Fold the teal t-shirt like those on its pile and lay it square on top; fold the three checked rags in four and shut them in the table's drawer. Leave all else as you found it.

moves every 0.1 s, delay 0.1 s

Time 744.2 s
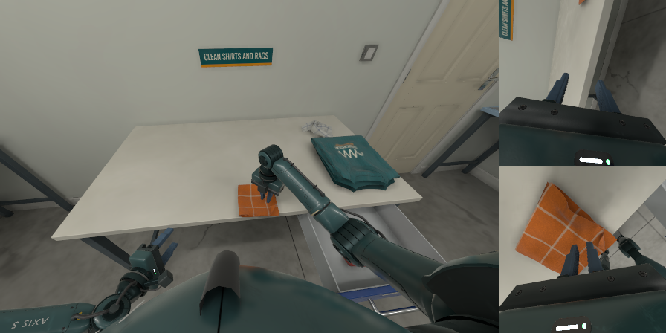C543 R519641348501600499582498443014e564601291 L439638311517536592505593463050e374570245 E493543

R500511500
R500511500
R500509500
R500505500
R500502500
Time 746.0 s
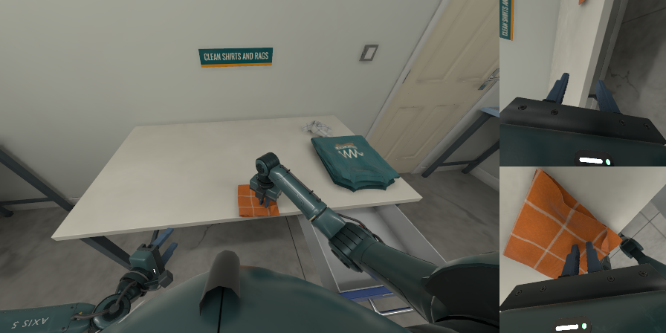C543 R518647346502600499582498442014e563603289 L439638311517536592505593463050e374570245 E493543

R500502500
R500502500
R500502500
R500502500500500500497
R500502500500500500496
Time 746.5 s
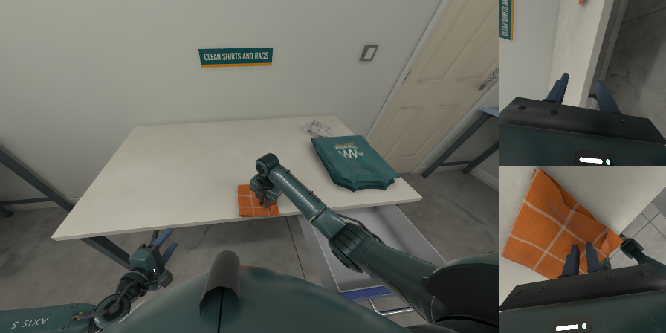C543 R518648347502600499582498442014e562603289 L439638311517536592505593463050e374570245 E493543

R500502500500500500510
R502502499500501500511
R503502497500501500514
R504502496
R505502497499500500512
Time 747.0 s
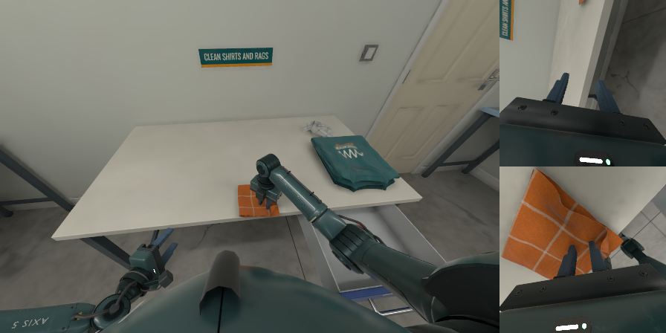C543 R518648346501600499581498442027e563604288 L439638311517536592505593463050e374570245 E493543

R505502497
R505502497500500500509
R505502497
R505502497500500500508
R505502497
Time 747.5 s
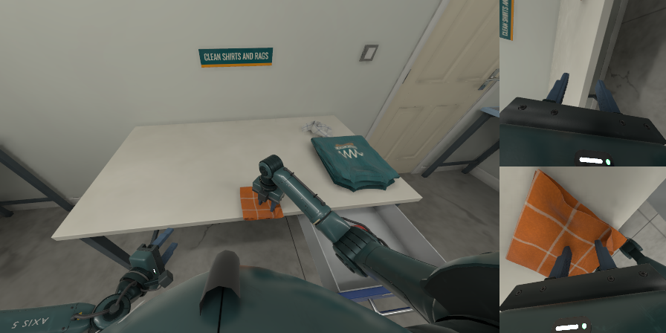C543 R520648345501600499581498442044e565605287 L439638311517536592505593463050e374570245 E493543

R505502496499500500509
R505502496
R505502497500500499508
R505502497
R505502497
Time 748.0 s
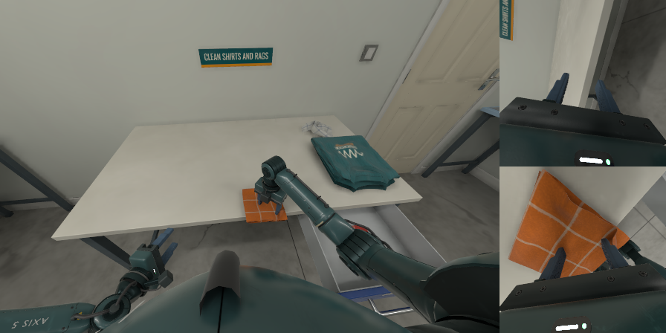C543 R522648343502600499581498442067e567605286 L439638311517536592505593463050e374570245 E493543

hold
hold
hold
hold
hold
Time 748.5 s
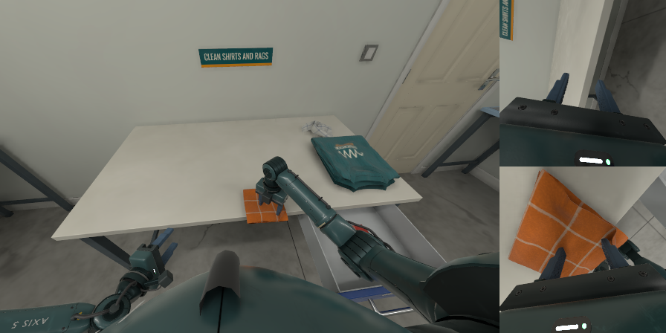C543 R523648343502600499581498442067e568606285 L439638311517536592505593463050e374570245 E493543

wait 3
R502502499499500500507
R503502498
R504502497500500500514
R504503497500500500500
R504503497500500500507
R504502497
